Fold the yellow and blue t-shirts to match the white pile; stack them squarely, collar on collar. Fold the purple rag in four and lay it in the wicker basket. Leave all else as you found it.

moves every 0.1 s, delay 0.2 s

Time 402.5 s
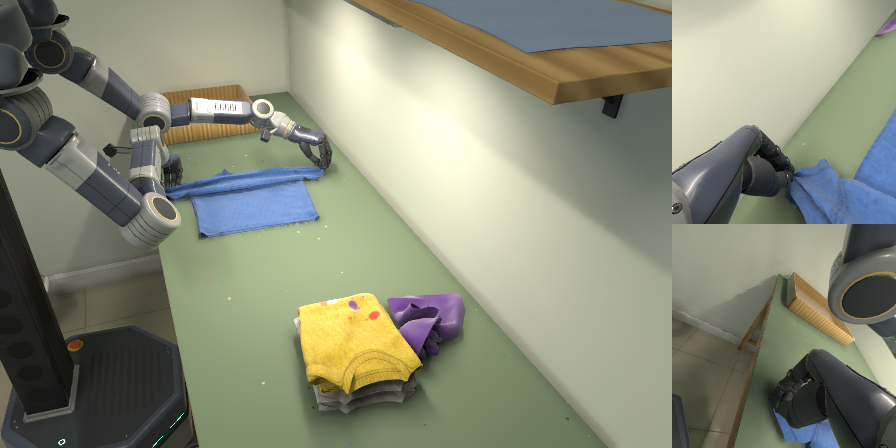C535 R384692574499600507490493599000t515536624i521548625m504548625r487547622l472549609e410653469 L495692608541591492411542517000t513459625i520452625m504449628r488453622l473451609e377650600

R504500485 L504498485
R504501485 L503499485
R504502485 L503501485500501499500
R504503486 L503502485
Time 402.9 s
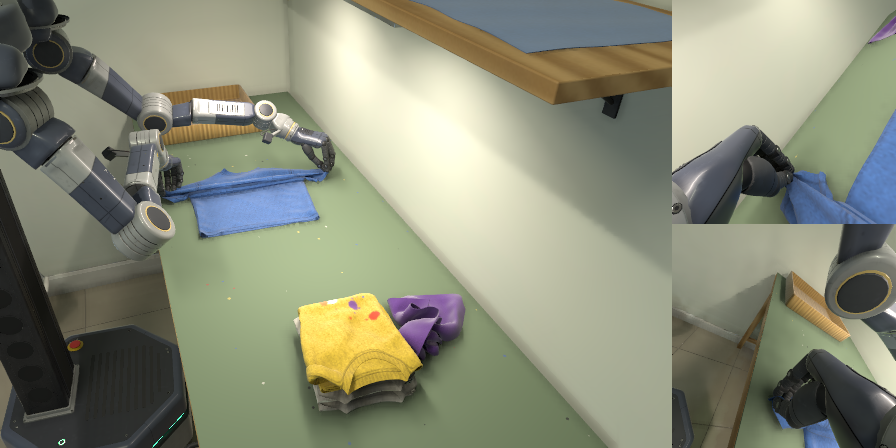C535 R386692567499600507491492599000t515536624i521548625m504548625r487547622l472549609e408654462 L498692602541591491411542519000t513459625i520452625m504449628r488453622l473451609e379649598

R503503488499500500500 L503502488500501500500
R501503491 L501503491
L500500496
R499500499
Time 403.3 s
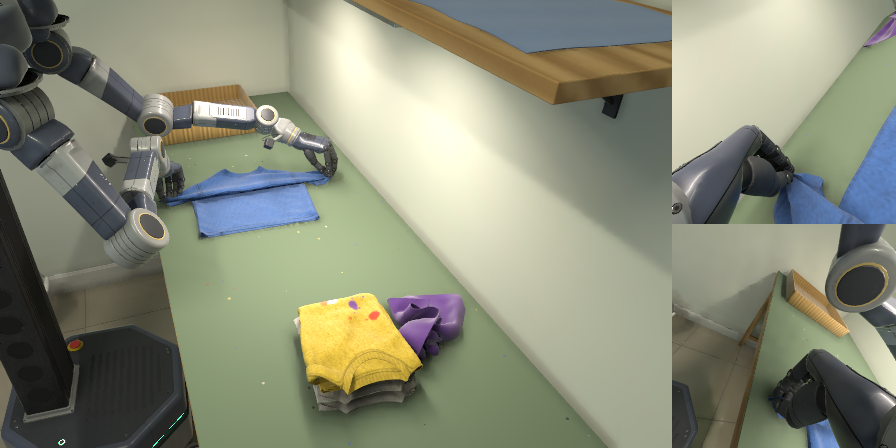C535 R388693561499600507491493599000t515536624i521548625m504548625r487547622l472549609e407653456 L499693596541591490412542520000t513459625i520452625m504449628r488453622l473451609e380649596

hold
hold
hold
L499499499
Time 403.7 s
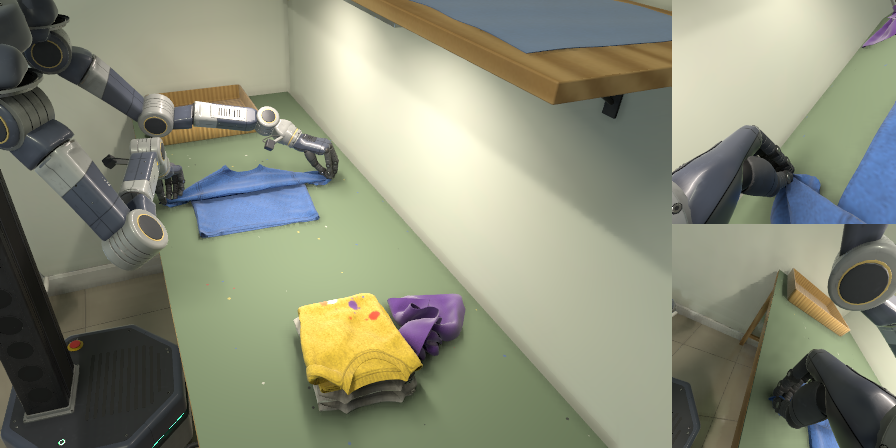C535 R388693561499600507491493599000t515536624i521548625m504548625r487547622l472549609e407653456 L499693596541591490412542520000t513459625i520452625m504449628r488453622l473451609e380649596

hold
R499500499
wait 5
Rt501515495i499490496l500501501 Lt504482493i500509496r500499500
Rt501508497i499497498m500502499r500506501l499506501 Lt503490496i500502499m500503497r499494501l499495501
Rt500498500i500512502m499513501r500511500l499514501 Lt502504499i500490501m500489500r500489500l498489501
Rt500491501i500518501m500514500r499522502l500516500 Lt501513500i500484501m500489497r499479502l500485500
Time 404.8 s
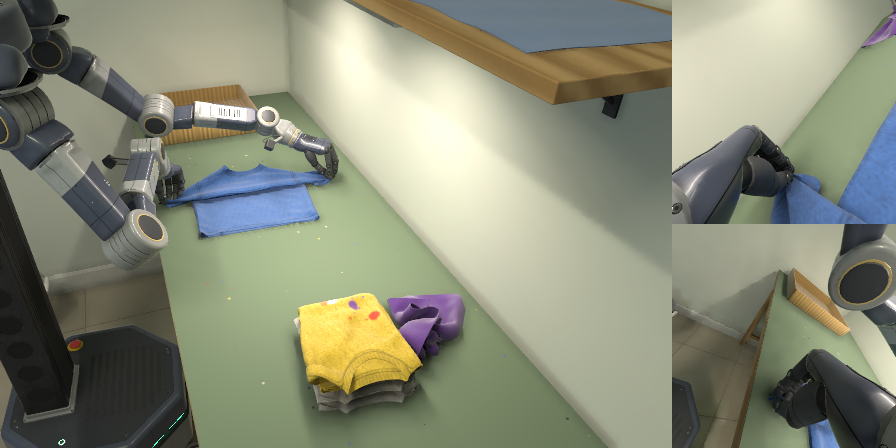C535 R388694561499600507491493599000t515536624i522548625m504548625r487547622l472549609e407653456 L499693596541591490412542520000t513459624i521452625m504449628r488453622l473451609e380649596

Rt500490501i500520500m500514500r500516500l501515500 Lt501516501m500486499r500485500l500486500
Rt500492501i499510498m500510500r500509499l502507499 Li500490500m500492499l501492499
Rt500497500i500506499m500506500l501504499 Lt500505500l501495499
Lt500501500
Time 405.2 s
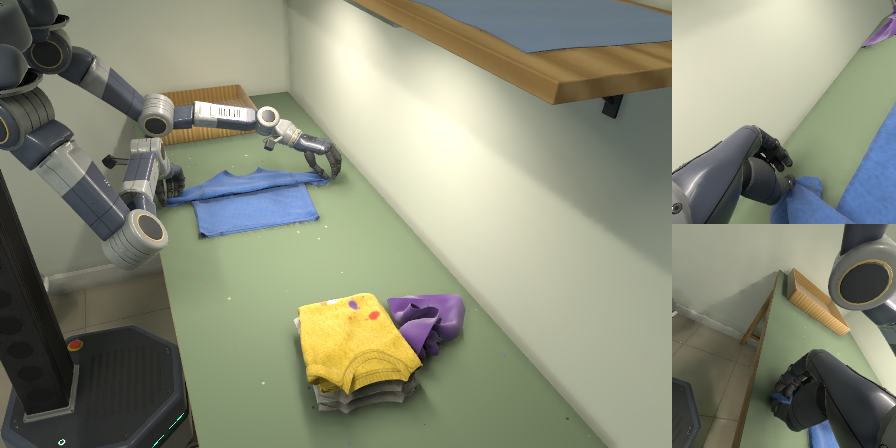C535 R388694561499600507491493599021t515527625i521564626m504563625r487567623l472567610e407653456 L499693596541591490412542520019t515471624i521437626m504436626r487434623l472434610e380649596

Ri500501500 Li500499500l500498500
Rl500501500
hold
hold
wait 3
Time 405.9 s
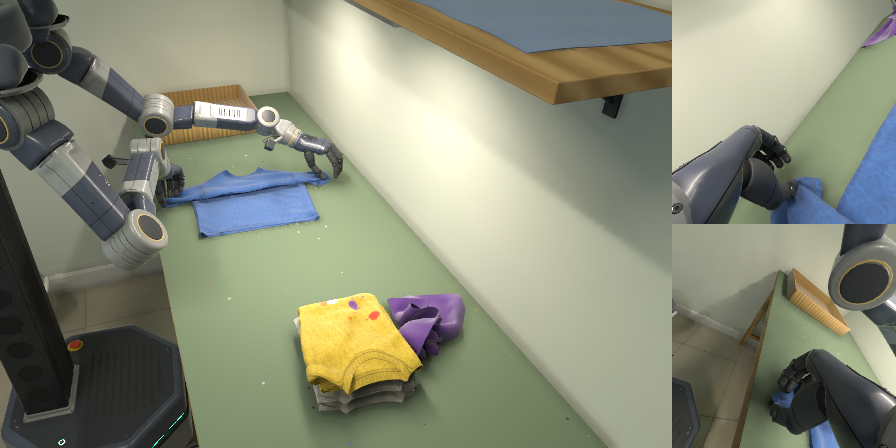C535 R388694561499600507491493599026t515526624i521567625m504568625r487567621l473570609e407653456 L499693596541591490412542520024t515473624i521434626m504433626r487433622l472431609e380649596

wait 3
R500499500
hold
hold
R499499500t500499500i500501500m500501500r500502500l500501500 Li500499500
R498495500t500495500i500505500m500505500r500506500l500505500 L499495500t500505500i500495500m500495500r501495500l500495500
R498491499 L500490500e502496506
R498486498e506494501 L501484499501500501500
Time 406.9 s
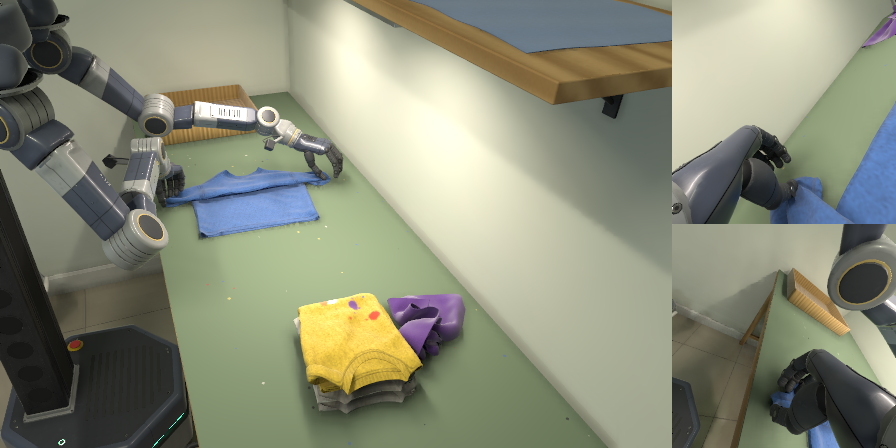C535 R388693561499600506491493599027t515526624i521568625m504568625r487568621l473570609e408653456 L499693596541591490412542520025t515473624i521433626m504433626r487433622l472431609e380649596

R498482498e508493501 L501481499
R500482497 L500480496501503502500
R502483494500499500500 L499481493501506503500
R510482487499499499500 L497481485501509504500
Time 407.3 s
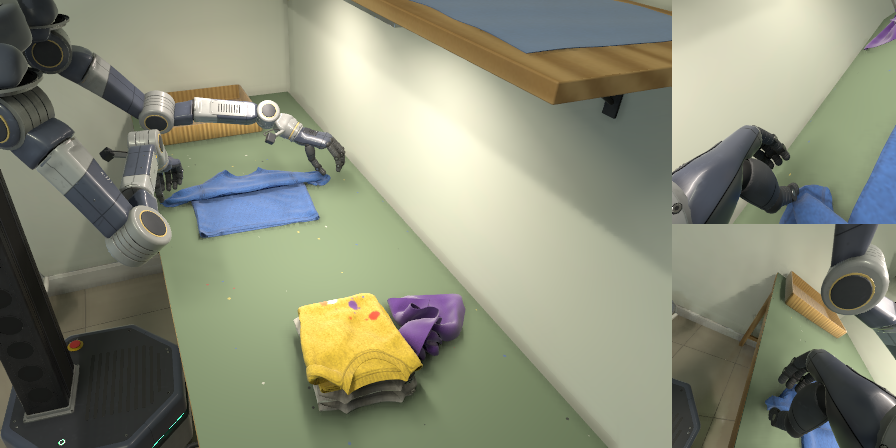C535 R388687560499600507491493599036t515521624i521572625m504572625r487573621l473574609e410650457 L500687595540591491411541521034t515478624i521429626m504428626r488428622l472426609e381647599

R517482479499499499500 L495482476502512505500
R522483473499498500500 L494483467502514505500
R525486469498498500500 L492484462502514505500
R524490471 L491488462502513505500
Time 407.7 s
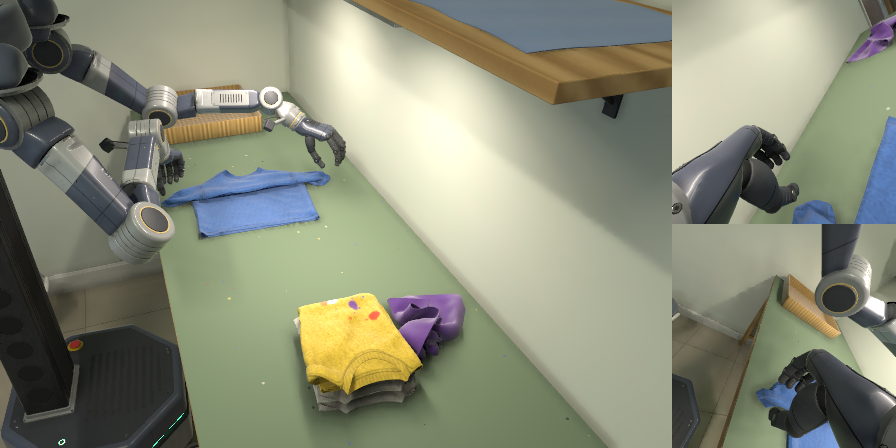C535 R393679553500600506490494599036t515521624i521572625m504572625r487573621l473575609e413644448 L499679587532594488413534536034t515478624i521429626m504428626r488428622l472426609e384643599

R522494475498499500500 L491493466502513505500
R521498478498498500500 L491497469503514504500
R520501481499498500500 L491500472504514504500
R519503483499498500500e497490485 L491502472504513504500
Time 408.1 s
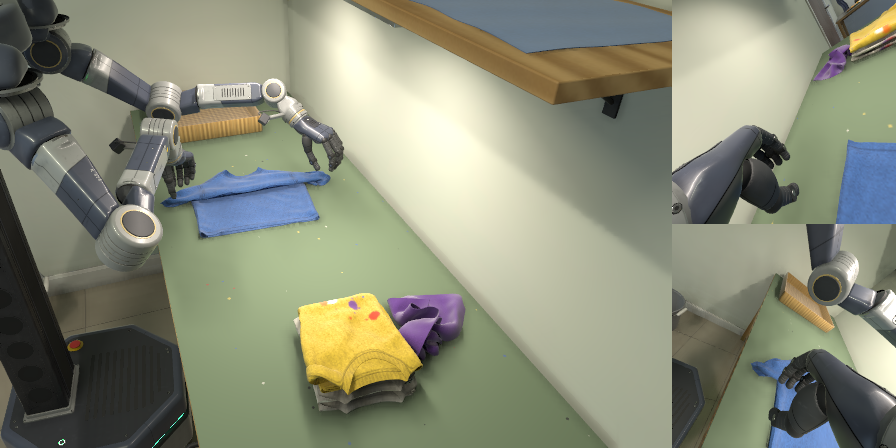C535 R404675541500600503487497599036t515521624i521572625m504572625r487573621l473575609e411638437 L495675571522596486420526555034t515478624i521429626m504428626r488428622l472426609e388639596

R518505484499498500500 L490504472504513504500
R517507485499498500500 L490507474504513504500
R517510486498498500500 L490509474504513504500
R518513487 L489511474504514504500
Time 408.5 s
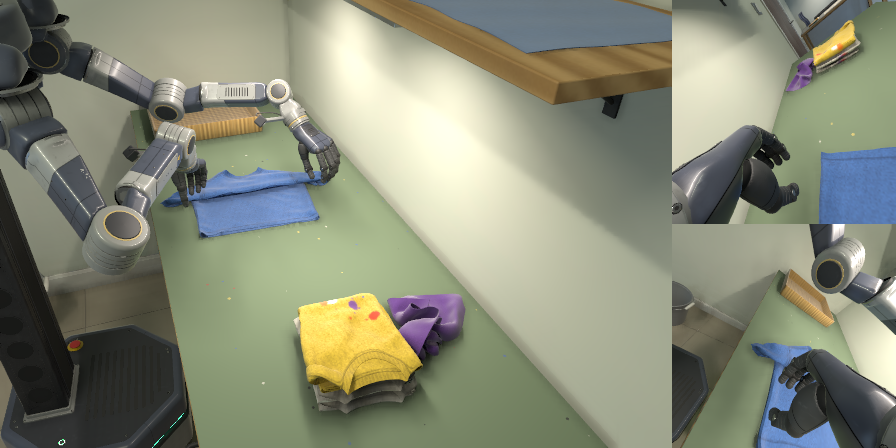C535 R413677533500600503484497599036t515521624i521572625m504572625r487573621l473575609e409636430 L491677559513598488432518572034t515478624i521429626m504428626r488428622l472426609e392635591

R517514489499498500500 L488514476504513504500
R512513492 L490513481503510503500
R508511495499499499500 L492510487502507502500
R504506498 L495504493501504501500
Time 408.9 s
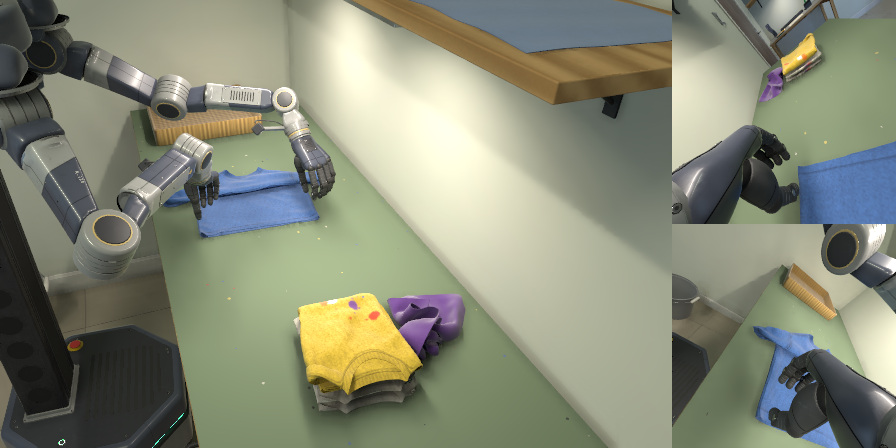C535 R421683528499600501481499598036t515521624i521572625m504572625r487573621l473575609e406636429 L486683548505600493447509585034t515478624i521429626m504428626r488428622l472426609e396631584

hold
R499499500
hold
hold
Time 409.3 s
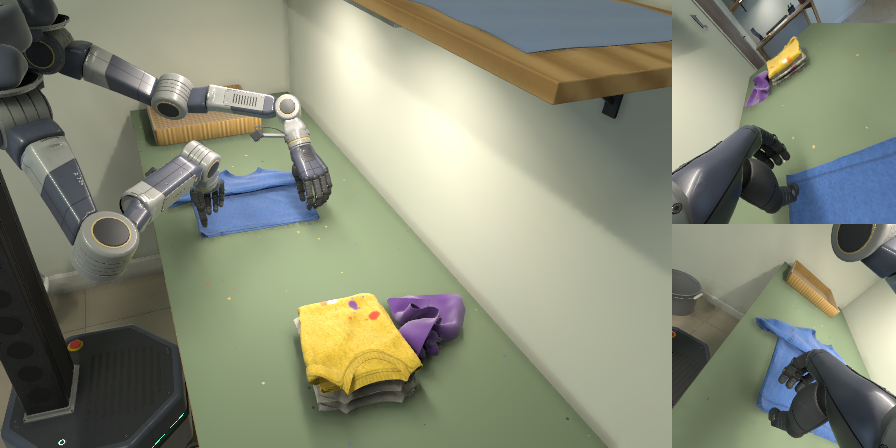C535 R423685526500600500481500598036t515521624i521572625m504572625r487573621l473575609e406636428 L485685545504600494452507587034t515478624i521429626m504428626r488428622l472426609e397630582

hold
R499499501 L498499501
L497499502
hold
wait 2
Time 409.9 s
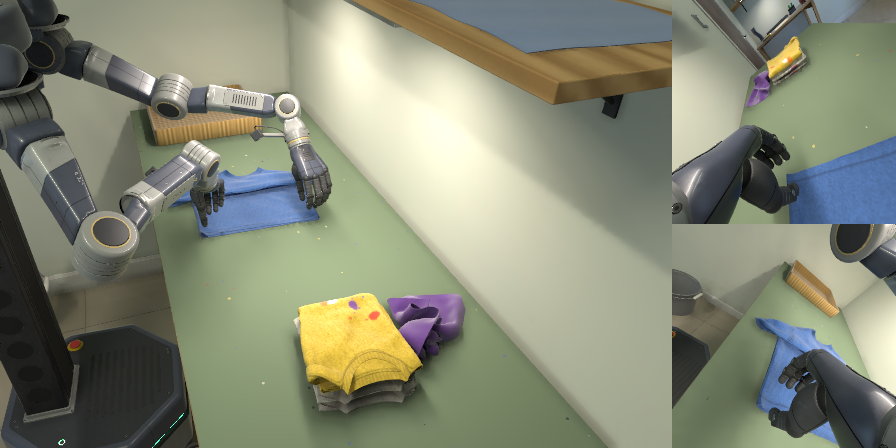C535 R423685527500600500481500598036t515521624i521572625m504572625r487573621l473575609e406636429 L485685546504600494451507587034t515478624i521429626m504428626r488428622l472426609e397630583

R499503500 L499503499501498500500
R500507500500499500500 L499507499501495500500
R501511499501499500500 L499511499501493500500
R501514499501499500500 L500514499502491499500
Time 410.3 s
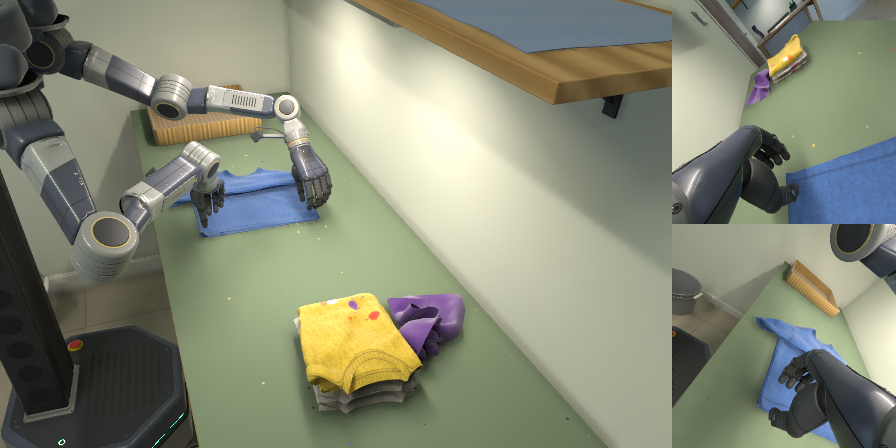C535 R423687526500600500480500598036t515521624i521572625m504572625r487573621l473575609e406637429 L485686545504600495448506585034t515478624i521429626m504428626r488428622l472426609e396632583

R502516498501498500500e498504501 L500514497502489499500
R502516498 L500514497502489499500
R501512498500499500500 L500512498502492499500
R500508499 L499508499501495500500
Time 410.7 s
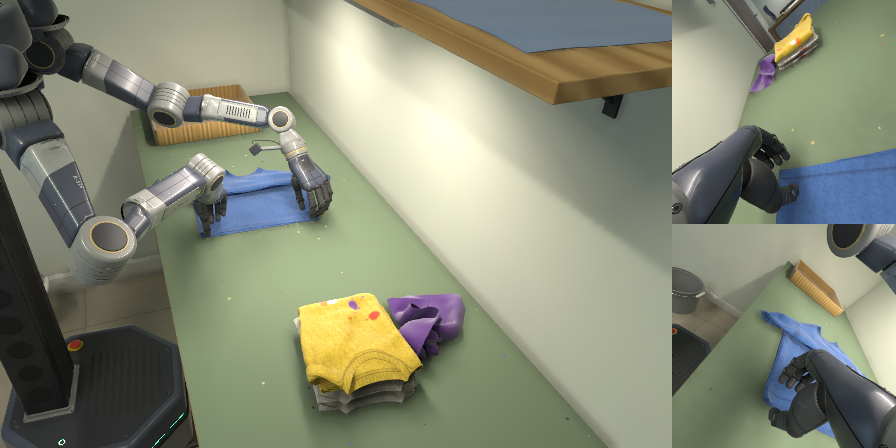C535 R424694526500600501478499598036t515521624i521572625m504572625r487573621l473575609e404639429 L486693545505600499436504576034t515478624i521429626m504428626r488428622l472426609e393637583

R500504500 L499504500500497500500
hold
R500501500500500500500
hold
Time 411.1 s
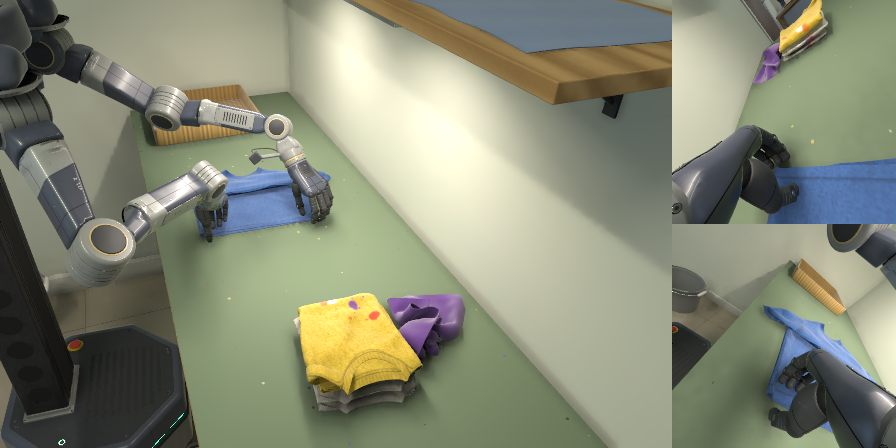C535 R424696525500600502477498597036t515521624i521572625m504572625r487573621l473575609e404640429 L486695544505600500432503573035t515478624i521429626m504428626r488428622l472426609e393638582

hold
Rt500505500i500497500m500497500r500496500l500495500 Lt501495500i500505500m500505500r500505499l500505500
Rt500506500i500496500m500496500 Lt500494500m500506500r500506499
Ri500496500m500496500r500495500l500495500 Li500506500m500506500l500505500
Rt500506499i500495500m500496500r500496500l500495500 Lt500494500i500506500m500506500r500504500l500505500
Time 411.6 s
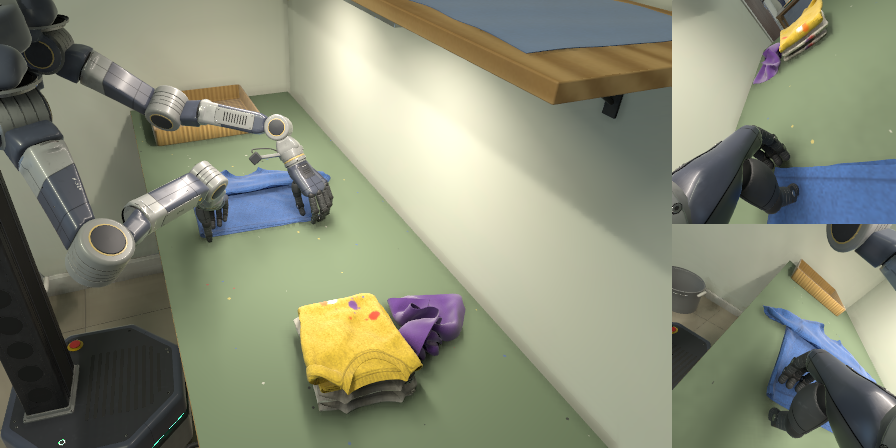C535 R425695525499600502477498597035t515522625i521571625m504571625r487571621l473572609e404640429 L486695544505600500432503573032t515478625i521431626m504431626r488430622l472429609e393638582

Rt500506499i500495500m500496500r500496500l500495500 Lt501494500i500506500m500506500r500504500l500505500
R499501500t500505500i500495500m500496500r500496500l500495500 Lt501494500i500506500m500506500r500504500l501505500
Rt500503500i500494500m500496500r500496500l500495500 L498501500t501492500i500506500m500506500r500504500l501505500
Rt500503500i500494499m500495500r500496500l500496500 Lt500498499i500506499m500506499r500504500l500505500
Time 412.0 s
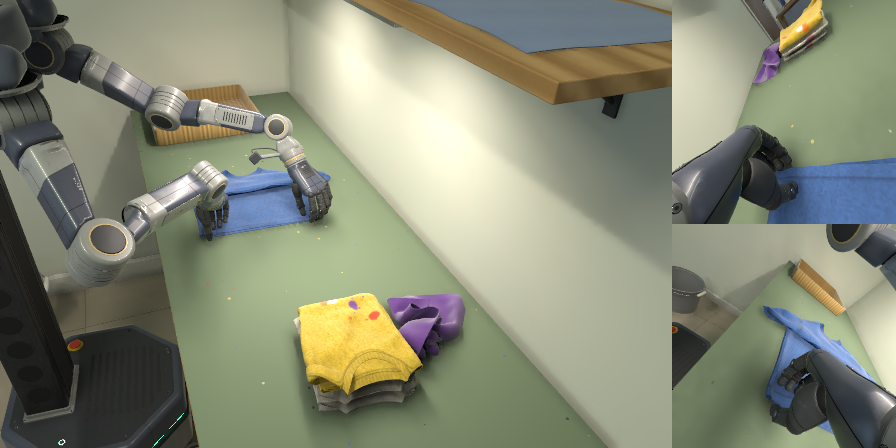C535 R425695526499600502477498597024t515528624i521567626m504567625r487566621l472566609e404640429 L486695544505600500432503573021t514474625i521439626m504438626r488436621l472435609e393638582

Rt500504500i500493499m500495500r500496500l500496500 Li500506499m500506499r500504500l500505500
Ri500493499m500495500r500495500l500496500 Li500506500m500506500r500504500l500505500
Rt500504500i500495500m500495500r500495500l500496500 Lm500505500r500504500l500505500
Rt500504500i500495500m500495500r500495500l500495500 Li500505500m500505500r500504500l500505500
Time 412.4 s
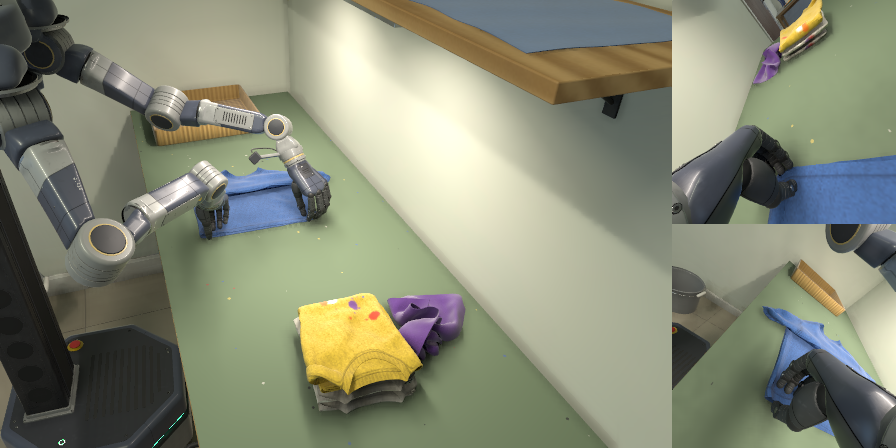C535 R424695526499600502477498597015t515532624i521562625m504562625r487561621l472560609e403640429 L486695544505600500432503573012t514473625i521446625m504446625r488441621l472441609e393638582

Rt500504500i500494500m500495500r500495500l500495500 Lt501497500m500501500r500506500l500506500
Rt500504500i500493499m500495500r500495500l500495500 Lt501492499i500504499m500501499r500509500l500506500
Rt499505500i500497499m500495500r500495500l500495500 Lt502487498i499505498m500502499
Rt499505500m500495500r500495500l501495500 Lt502486497i499505498m500504498
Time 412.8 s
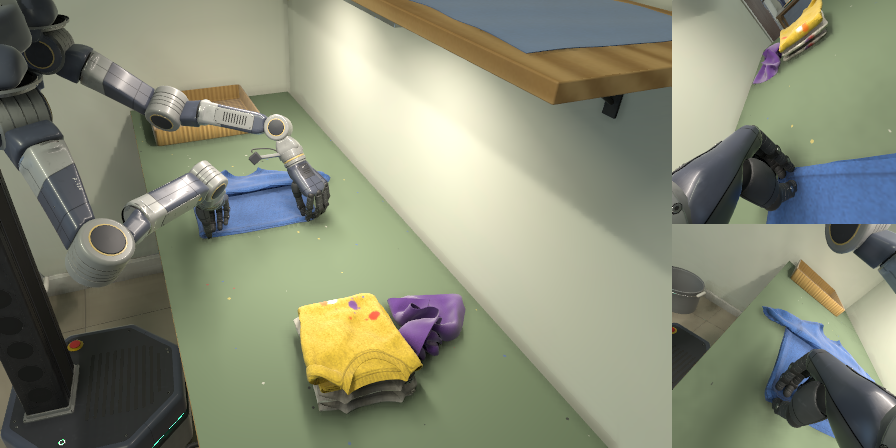C535 R424695526499600502478497597007t516536624i521559627m504556625r487555621l472554609e403640429 L486695544505600500432503573007t514473624i521451625m504450626r488447622l472448609e393638582

Rt500505500m500494500r500495500
Rt500507500m500494500 Lt501490497i500505498m500503499
Rt500507500m500499499
hold
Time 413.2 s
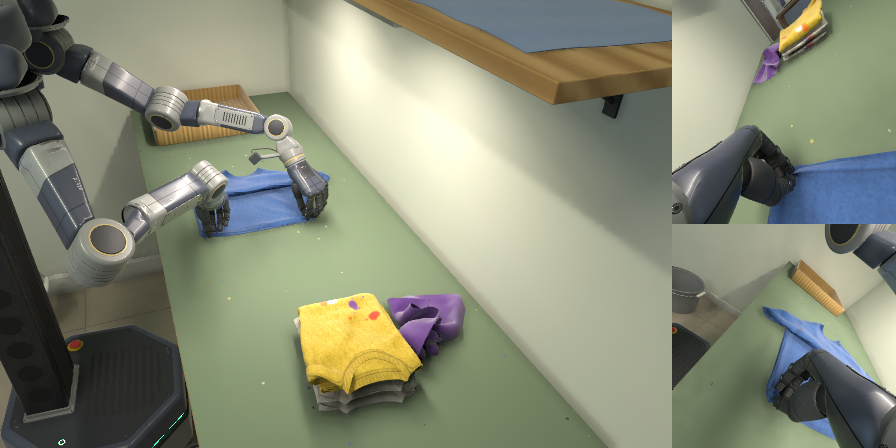C535 R424695526499600502477497597001t515539625i521558626m504553627r487549622l473549609e403640429 L486695544505600500432503573000t515466624i520452625m504452624r488453621l472451609e393638582

Rt500508497i500494499m500493498
Rt501513496i499491498m500491498
Rt501514494i499490497m501490497
Rt500515495
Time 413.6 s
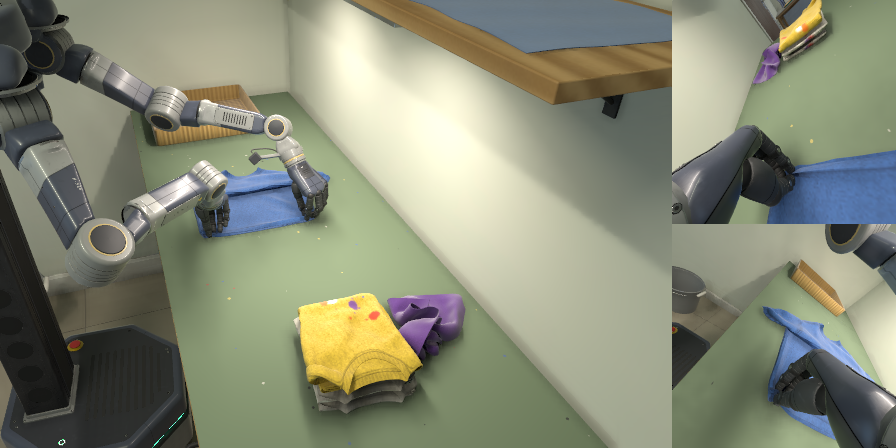C535 R424695526499600502477498597000t516542626i521557626m504553627r487548622l473549609e403640429 L486696544505600500432503573000t515466624i521453625m504453624r488453621l472451609e393638582

Ri500491497m501492497
Rt500517494 Lt501489497i499507497m501503499
R500501497t501518494i499490497 L499498499500500499500t502488496
R501499495500500500500m501491496 L500496498499499498500t502487496
R501495494t500518493i499489496 L500493497497499498500i499508497
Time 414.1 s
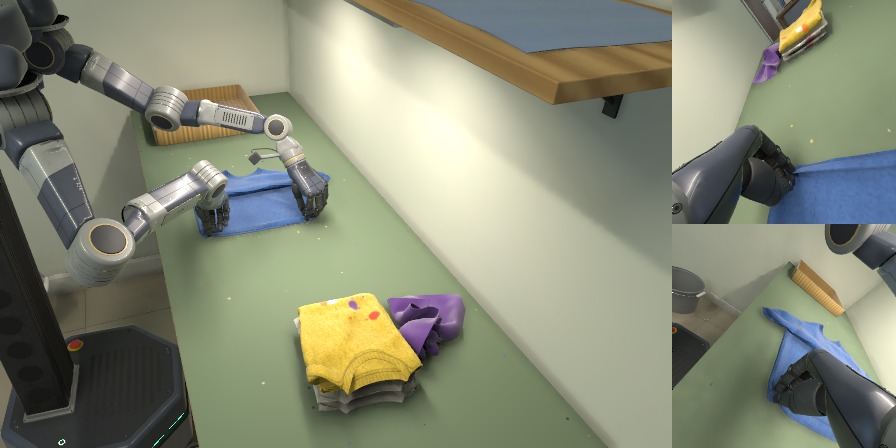C535 R424695526500600502477497597000t516543625i522556626m504551627r487547622l473549609e403640429 L486695544505600500432504573000t515465624i521452625m504453624r488453621l472451609e392638582

R500492494501501500500 L500491495497499497500
R500490494t501518493 L500490495497498497500m500503499e497502505
R500491494501501501500 L500490496497498497500t502487496e498501505
R500493496 L500492497497499497500
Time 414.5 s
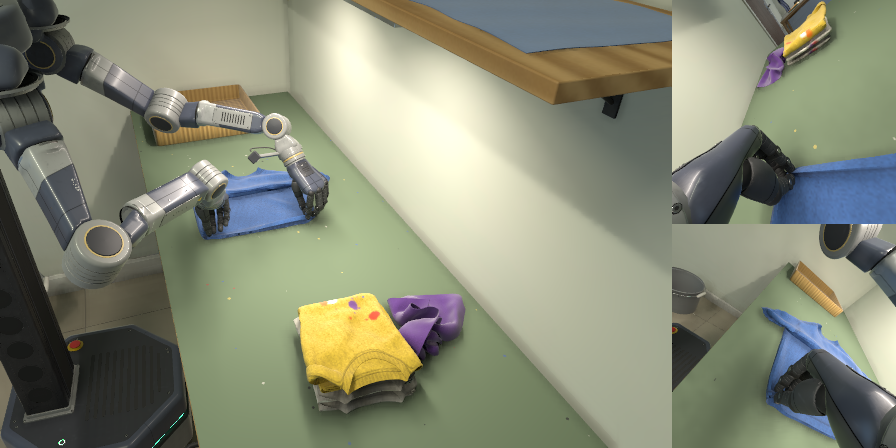C535 R425693523500600504478496597000t516543625i522556626m504548626r487547622l473549609e402639426 L487693542509600496431509572000t515465624i522453625m504454624r488453621l472451609e391640584

R500495497501500500500 L499495497498500498500
L499498499499500499500t501486496
R499498500
hold
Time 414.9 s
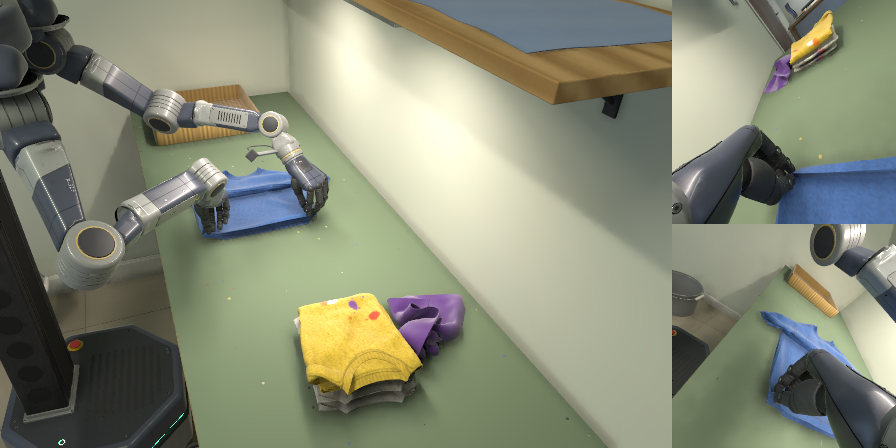C535 R426690521499600505479495598000t516543625i522556626m504548626r487547622l473549609e400639425 L487690541512599493430513570000t515465624i522453625m504454625r488453621l472451609e390641585

Li498509496m500503498
hold
hold
hold
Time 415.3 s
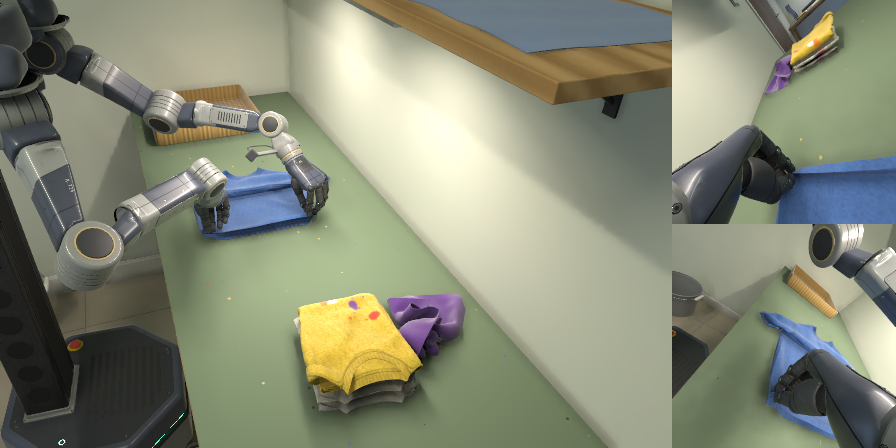C535 R426690521499600505479495598000t516544625i522556626m505547626r487547622l473549609e401639425 L487690541512599493430514570000t515464624i521452625m504454625r488453621l472451609e390641585

hold
R500499497500501500500 L500497497499499499500
R501497493500502500500 L501496493498498498500
R502496490500502500500 L501496490498497496500
R503496487500503500500 L502496487497497495500
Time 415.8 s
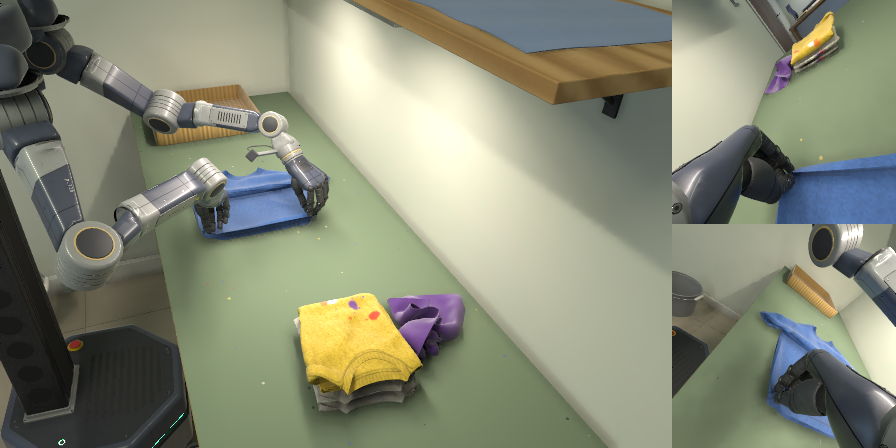C535 R426690520499600505480495598000t516544625i522556626m505546625r487547622l473549609e399639424 L488689540513599492430515569000t514464624i520451625m503454625r488453621l472451609e390642584

R503496485500503500500 L503496486496497495500
R503496485500502500500e493495491 L503496486497496495500
R503497486500503500500e493495492 L503497487497496495500
R503499486499503500500 L502498486496497495500
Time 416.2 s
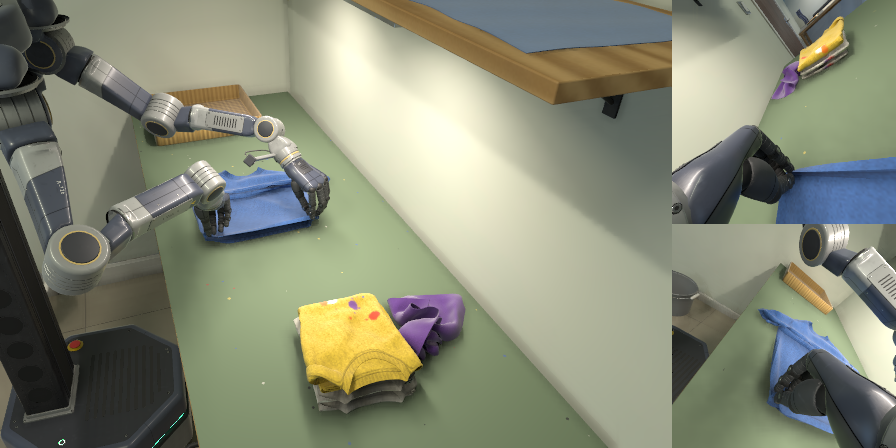C535 R428688514499600506484494598000t516544625i522556626m505546625r487547622l473549609e395637420 L490688534520597488427523565000t514464624i520451625m503454625r488453621l472451609e388644583

R503499486499503500500 L502499486497497496500
R503499486500503500500 L503499486497497496500
R503500486501503500500 L503500486497497495500
R504502486500503500500 L502501487498497495500
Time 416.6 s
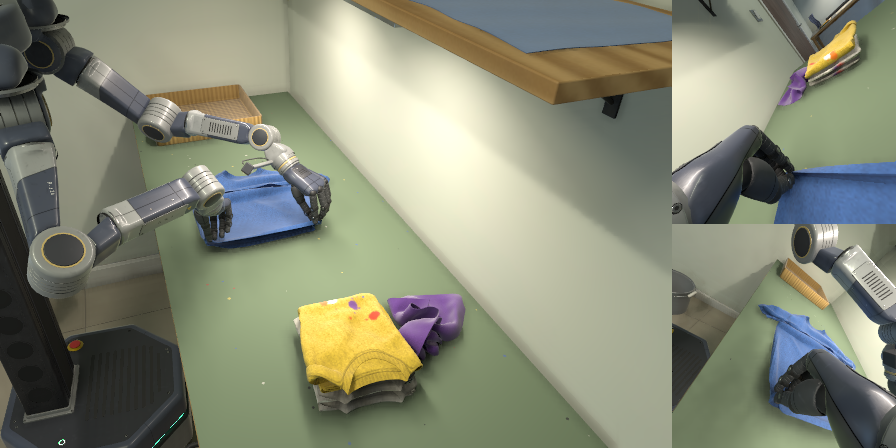C535 R430687508499600505488495599000t516544625i522556626m505546625r487547622l473549609e391636417 L492687527527595485426531560000t514464624i520451625m503454625r488453621l472451609e387646579

R504503486500503500500 L502502487498498496500
R503503486500504500500 L502503486497498496500
R503504486500504500500 L503504486497497496500
R503504487501503500500e491499496 L502505487498497496500
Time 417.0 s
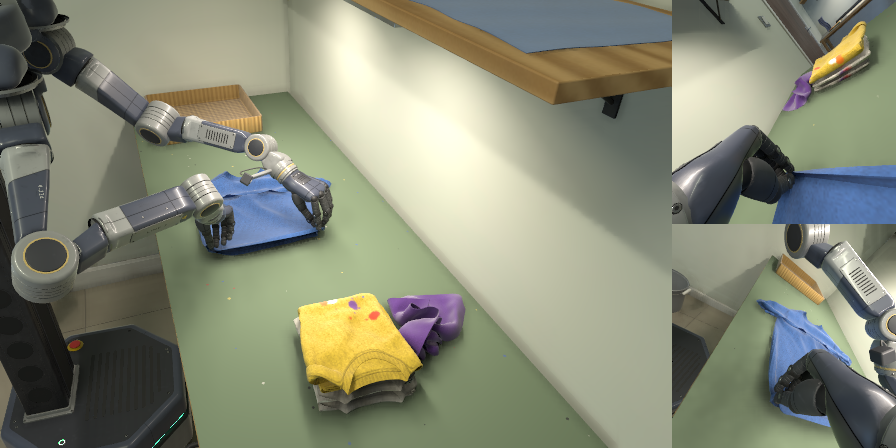C535 R432688501499600506493494600000t516544625i522556626m505546625r487547622l473549609e386637414 L494688521534593483426537556000t514464624i520451625m503454625r488453621l472451609e387647576

R502503489501502500500 L501503489499498496500
R502503492500502500500 L500502493499499497500
L500501497
R499500500
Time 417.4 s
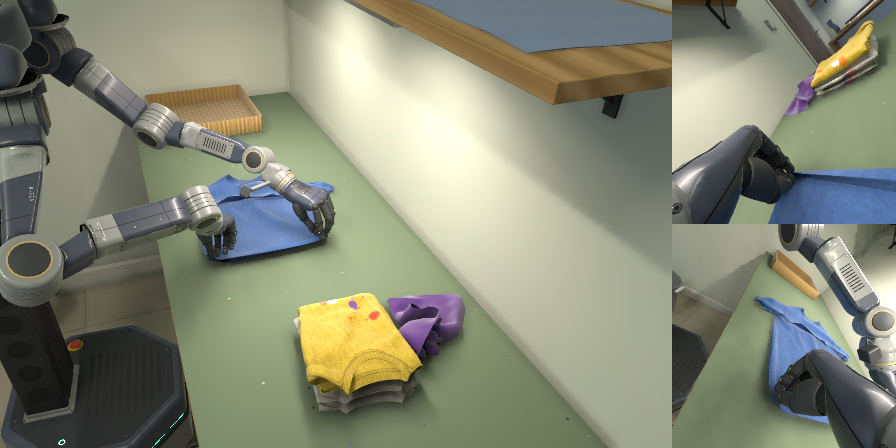C535 R433690495500600507498493600000t516544625i522556626m505546625r487547622l473549609e382637413 L495690515539590481426543552000t514464624i520451625m503454625r488453621l472451609e387646572

hold
hold
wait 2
R499502499 L499502499
R500505497 L500504497
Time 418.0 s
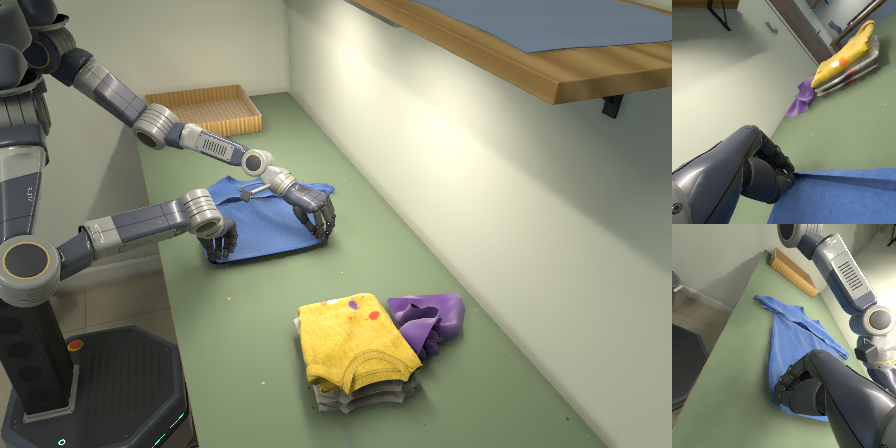C535 R433691495500600507498493600000t516544625i522556626m505546625r487547622l473549609e382637413 L496691515540590481427544552000t514464624i520451625m503454625r488453621l472451609e387646572

R500507496 L500505496
R499506496 L500505497
R499503498
hold
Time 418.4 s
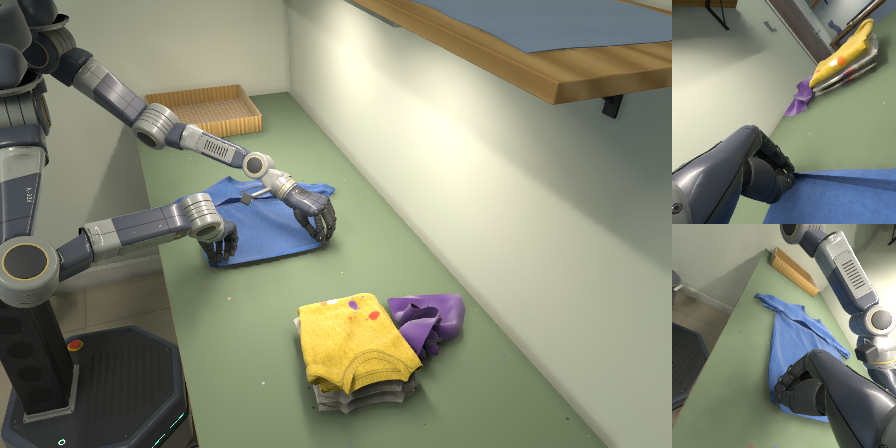C535 R434693493500600507498493600000t516544625i522556626m505546625r487547622l473549609e380638413 L496693513540590481427544552000t514464624i520451625m503454625r488453621l472451609e388645569

L498499501
hold
Rm500497498 Lt502487496i500509496
Rt500510496i499494497m499502499r500504501l499505501 Lt502492497i500504498m501498499r499495501l499496501
Rt499495499i499503499m499513501r500511501l497512501 Lt501501499i501490501m500488500r499489501l499489501
